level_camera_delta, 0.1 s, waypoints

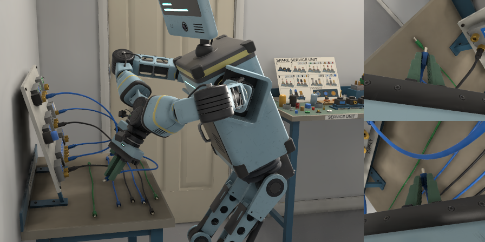R -258 565 1854, -56 82 -14, 41 42 81, 12. L -224 539 1503, -52 84 -16, -68 -29 67, 13. Base. Camera 674, 0 23 97, 100 -1 0

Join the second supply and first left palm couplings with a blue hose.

R489484468491484502489 L484490512506516504487 B500500500
